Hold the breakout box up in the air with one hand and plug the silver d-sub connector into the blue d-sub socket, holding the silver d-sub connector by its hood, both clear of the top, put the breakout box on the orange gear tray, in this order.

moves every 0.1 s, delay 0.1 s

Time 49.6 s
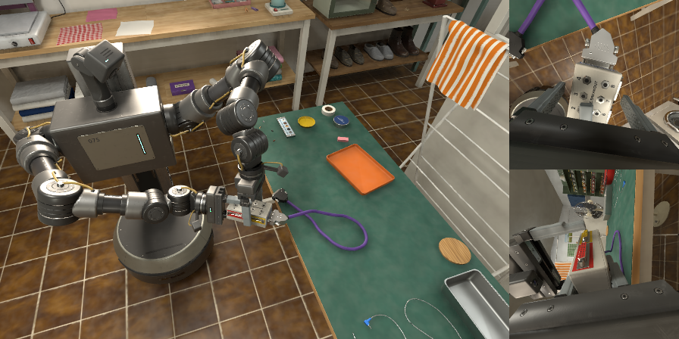C548 R496682375599501485495596471041e370657365 L497682372504596472471474408102e502608454

hold
hold
L500499500500500500460
L499499500500500500460
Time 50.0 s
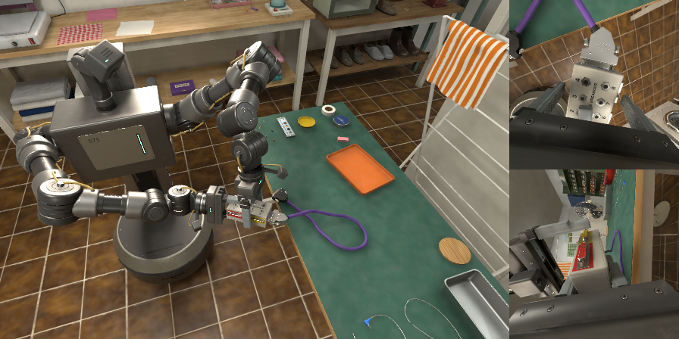C548 R496682375599501485495596471041e370657365 L497683371504596472471474408102e502609453

L499499500500500500460
L499499501500500500460
L499499501500501500460
L500499500500500500490
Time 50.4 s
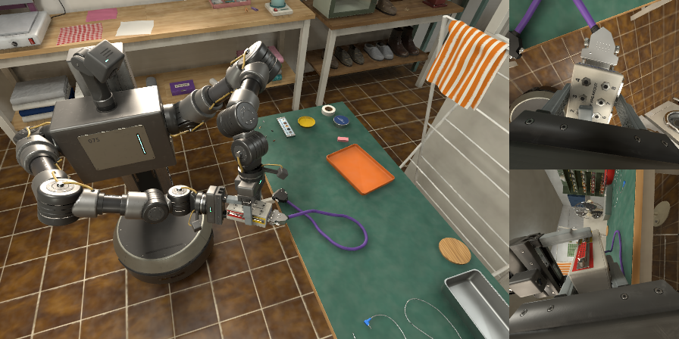C548 R496682375599501485495596471041e370657365 L497683371504596472471474408077e502609453

L500500500500500500490
L500499500500500500490
hold
hold
hold
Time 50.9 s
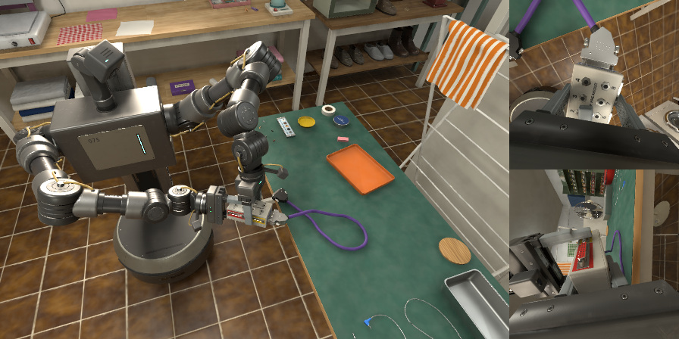C548 R496682375599501485495596471041e370657365 L497683371503596472470474408077e502609454

L499500500
hold
hold
hold
R499499501500500500521
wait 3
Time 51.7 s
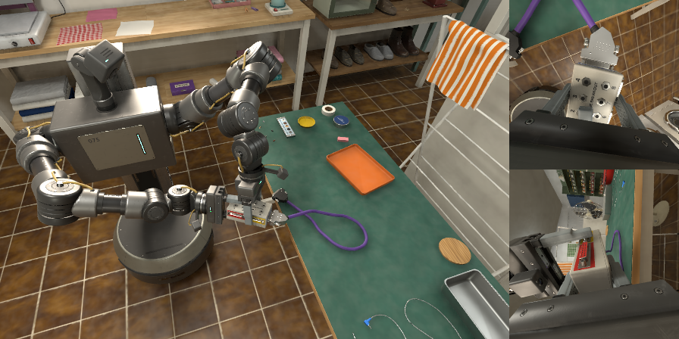C548 R496682375599501485494596472052e370657365 L497683371503596472470474408077e502609453

hold
hold
R496499500
R491499501
R481499503
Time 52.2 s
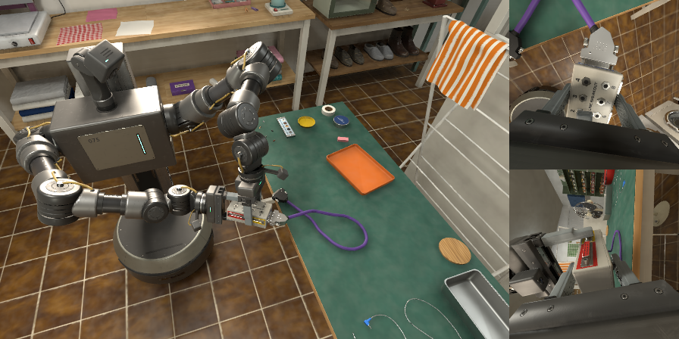C548 R495682375599501485494596471062e370657365 L497683371503596472470474408077e502609453

R470500505
R462499506 L502497502500501499500
R460499506 L507497504501502499500
R466499506e479492489 L516497507501504498500
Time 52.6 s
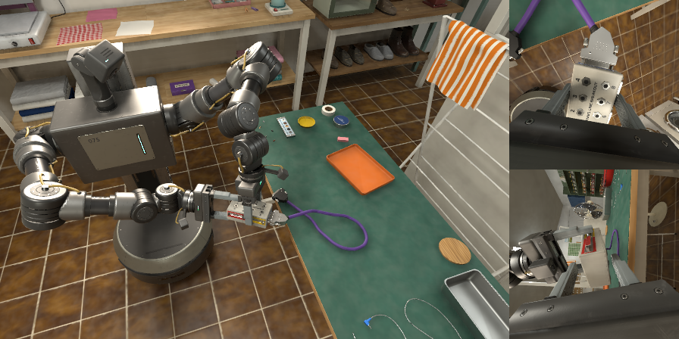C548 R484682376599501485494596471062e362655359 L498683371503596472470474408077e502609453

R476500504e485492493 L528497511502506497500
R487500503 L538497515503509497500
L545496518504511497500
L548495518504511496500
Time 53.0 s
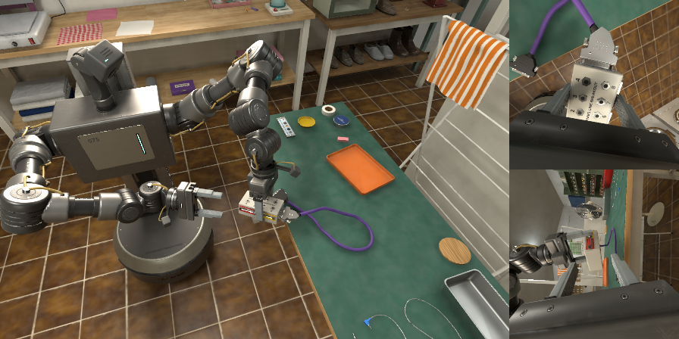C548 R473682378599501485494596471062e355652356 L508683376503597475461478410077e504610456

L549494519504511495500
L549494520504512495500e502502501
L549495519504512496500e501502497
L550496519504512496500
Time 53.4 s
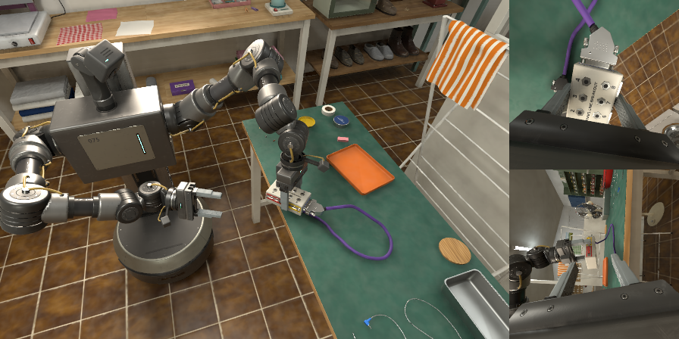C548 R473682378599501485494596471062e355652356 L528681383504598480445485417077e505610458

L550496519504512496500
L549495519504511496500
R499499500 L549495519504511497500
L550496519504512497500
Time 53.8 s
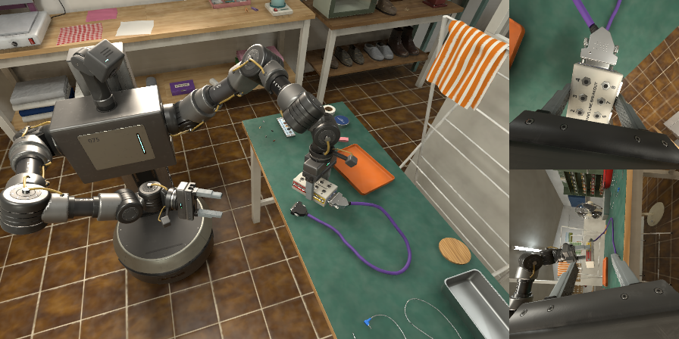C548 R473682378599501485494596471062e355652356 L549680392505599485432492427077e504611453

L550496519505512497500
L550496520504512496500
L549495520504512497500
L544495525503512497500
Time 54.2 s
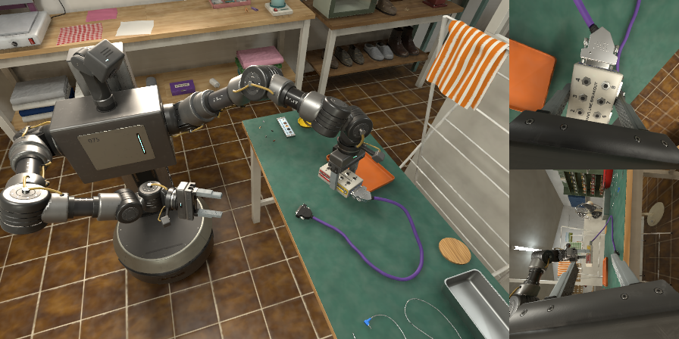C548 R473682378599501485494596471062e355652356 L570679400505599490420498440077e505618440

L537495531503513497500
L529494538501514498500
L521494544500514499500
L517494548500514499500e511500528
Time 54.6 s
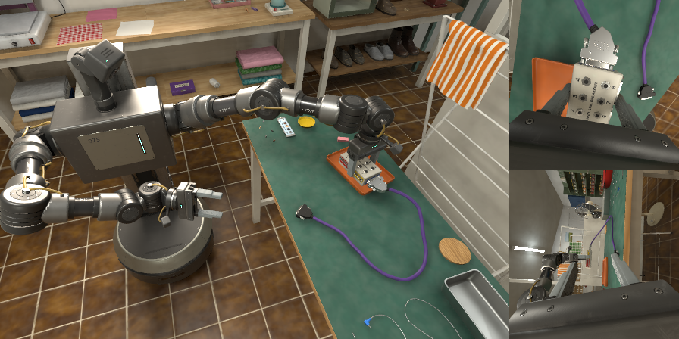C548 R474682378599501485494596471062e355652356 L586678412506600494410503457077e511628439

L515494550500514499500e509498529
L514496549500514500500e509500529
L512499546500512500500e509501528
L510507539500510499500e507501524
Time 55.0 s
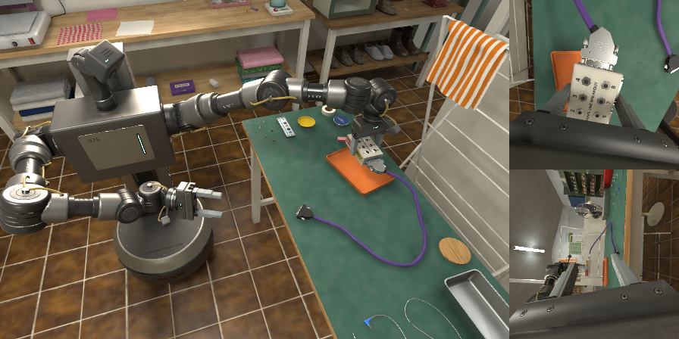C548 R473682378599501485494596471062e355652356 L593676432504600493403503477077e516628451

L507516529499508499500e505502519
L504526517499505499500e504502514
L502535508500502500500e504503511
L500538502e504504508
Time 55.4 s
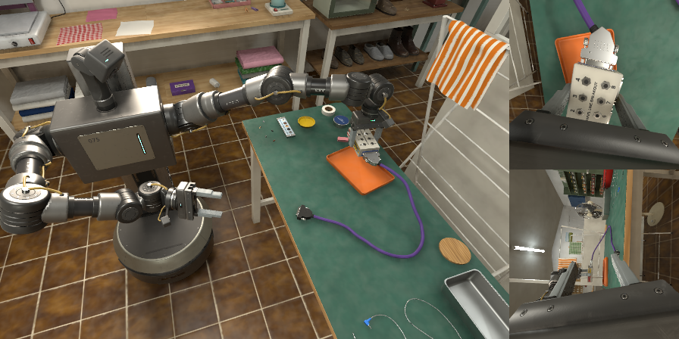C548 R473682378599501485494596471062e355652356 L596683445504600492401503489077e518630460

L499536500
L499527499
L499518500
L499508500
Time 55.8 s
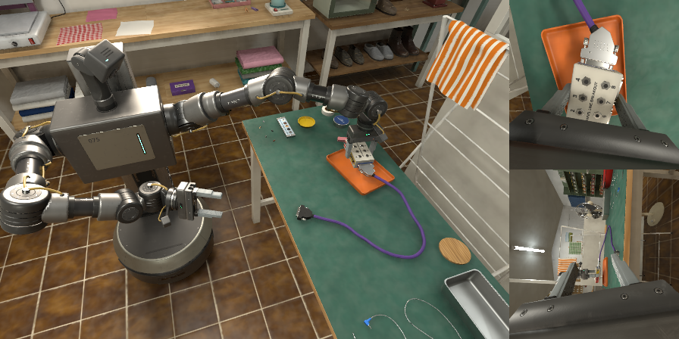C548 R474682378599501485494596471062e355652356 L597699446504600492401503490077e520632462

hold
hold
hold
hold
L499498500
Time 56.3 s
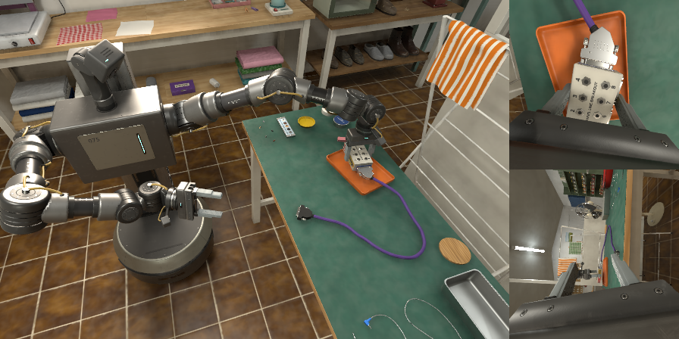C548 R474682378599501485494596471062e355652356 L597702446504600492401503490077e520633463

R499500500
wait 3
L499499500
L499501500499501500500
L499505500499501501500
L500507500
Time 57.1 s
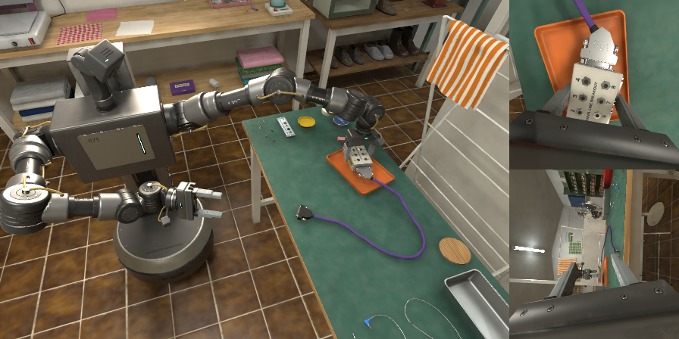C548 R473682378599501485494596471062e355652356 L596703446503600492400502490077e520633463

R500500500 L500509500500500501500
L499509500
L499508501
L499506500
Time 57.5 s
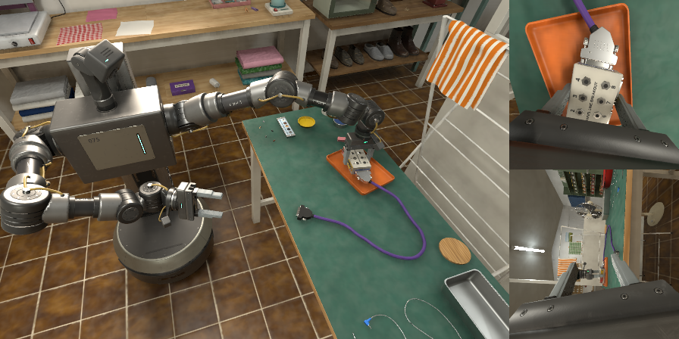C548 R474682378599501485494596471062e355652356 L596707446502600492400501490077e522636463

L499504500
L499503500
hold
hold
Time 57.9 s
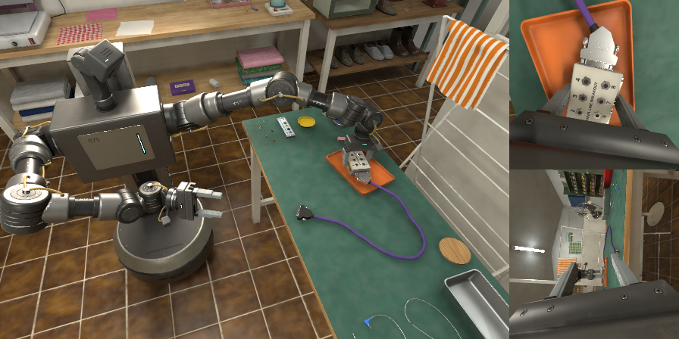C548 R474682378599501485494596471062e355652356 L596709446502600491400501490077e522636464

L499501500500500501517
hold
hold
hold
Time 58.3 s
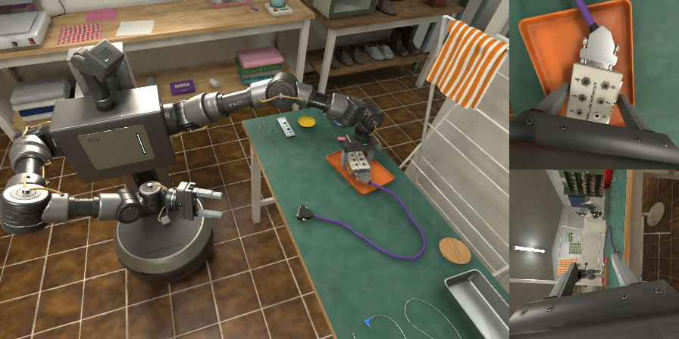C548 R474682378599501485494596471062e355652356 L596709446501600491400500490094e522637463

L500498501
L500495501
L499492501500500500516
L499484501
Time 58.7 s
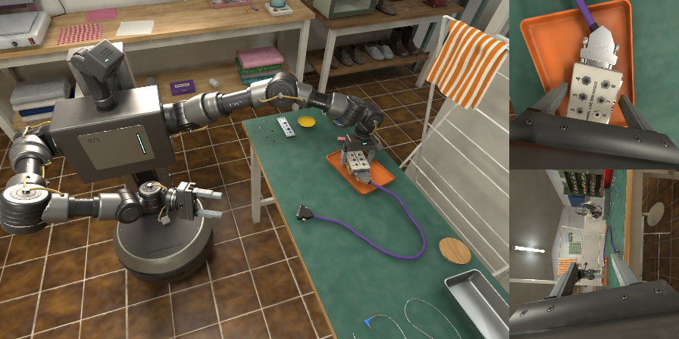C548 R474682378599501485494596471062e355652356 L596708446501600491400500490100e522637463

L499476501
L500468502
L499465502
L499466502
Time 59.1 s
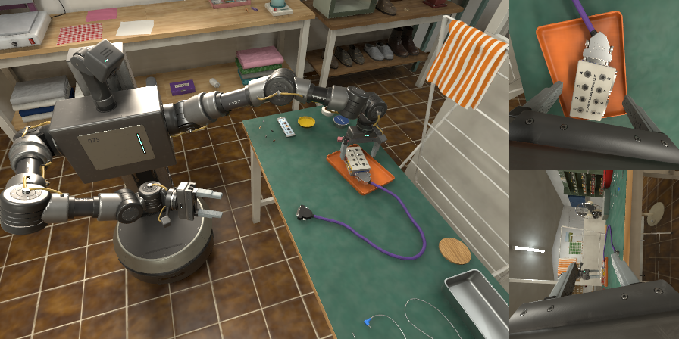C548 R473682378599501485495596471062e355652356 L596698447501600491400500490110e521633463

L500469501
L500477500
L500486500
hold
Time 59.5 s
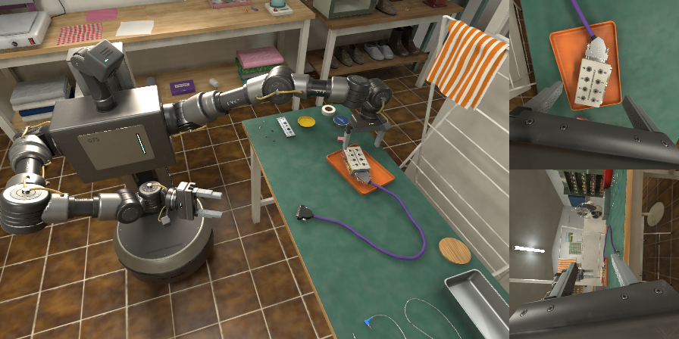C548 R473682378599501485495596471062e355652356 L596687447501600491400500490110e519631461

L499498501
hold
hold
hold
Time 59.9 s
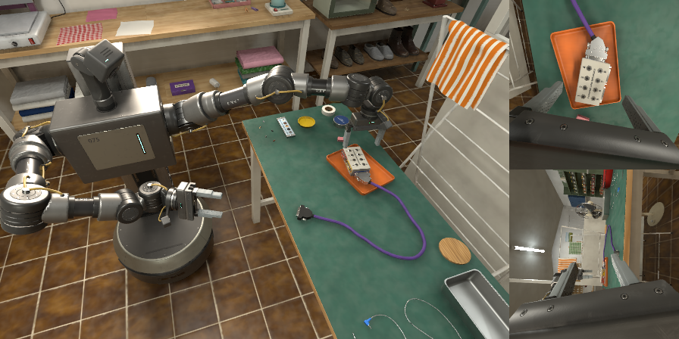C548 R473682378599501485494596471062e355652356 L596686447501600491400500490110e519631461

hold
hold
hold
hold
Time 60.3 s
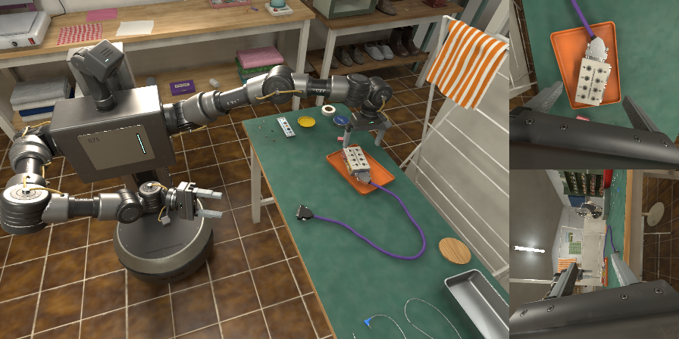C548 R474682378599501485494596471062e355652356 L596686447501600491400500490110e519631461

hold
hold
hold
hold
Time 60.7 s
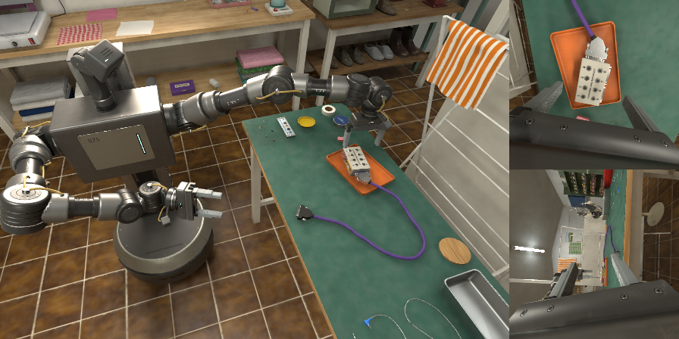C548 R473682378599501485494596471062e355652356 L596686447501600491400500490110e519631461

done
